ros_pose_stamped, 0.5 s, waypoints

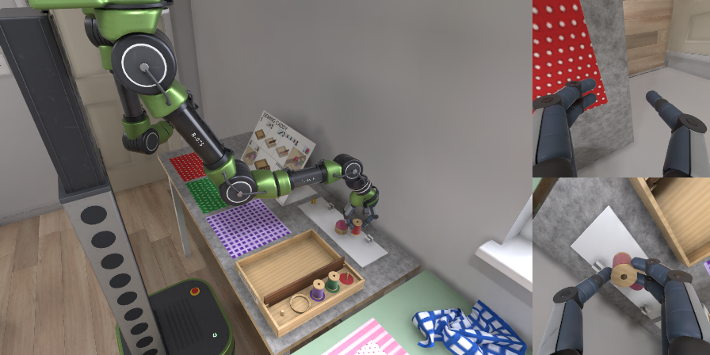R 638 -390 122, 0 0 -100, -82 57 0, 23, tips 0 -19 144, 12 22 146, -12 21 146. L 375 596 138, 8 37 -93, 21 90 38, 69, tips 0 44 146, 12 -43 146, -12 -43 146. Base. Camera -36 -910 837, 42 72 -56, 86 -50 0
right_pose: {position: {x: 0.6379, y: -0.3898, z: 0.1216}, orientation: {x: -0.463, y: 0.886, z: 0.000, w: 0.002}}
right_gripper: {position: 0.0233}
right_thumb: {thumb_x: 0.0000, thumb_y: -0.0191, thumb_z: 0.1445}
right_index: {index_x: 0.0115, index_y: 0.0216, index_z: 0.1460}
right_middle: {middle_x: -0.0115, middle_y: 0.0210, middle_z: 0.1461}
left_pose: {position: {x: 0.3750, y: 0.5965, z: 0.1376}, orientation: {x: 0.111, y: 0.975, z: 0.191, w: 0.021}}
left_gripper: {position: 0.0694}
left_thumb: {thumb_x: 0.0000, thumb_y: 0.0440, thumb_z: 0.1456}
left_index: {index_x: 0.0115, index_y: -0.0425, index_z: 0.1465}
left_middle: {middle_x: -0.0115, middle_y: -0.0425, middle_z: 0.1465}
base: {forward: 0.0000, left: 0.0000, turn_left: 0.000}

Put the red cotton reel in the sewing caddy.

right_pose: {position: {x: 0.6253, y: -0.3912, z: 0.1362}, orientation: {x: -0.459, y: 0.889, z: 0.001, w: 0.001}}
right_gripper: {position: 0.0085}
right_thumb: {thumb_x: 0.0000, thumb_y: -0.0081, thumb_z: 0.1406}
right_index: {index_x: 0.0115, index_y: 0.0126, index_z: 0.1432}
right_middle: {middle_x: -0.0115, middle_y: 0.0110, middle_z: 0.1431}
left_pose: {position: {x: 0.3750, y: 0.5962, z: 0.1377}, orientation: {x: 0.111, y: 0.975, z: 0.192, w: 0.020}}
left_gripper: {position: 0.0697}
left_thumb: {thumb_x: 0.0000, thumb_y: 0.0436, thumb_z: 0.1449}
left_index: {index_x: 0.0115, index_y: -0.0429, index_z: 0.1465}
left_middle: {middle_x: -0.0115, middle_y: -0.0429, middle_z: 0.1465}
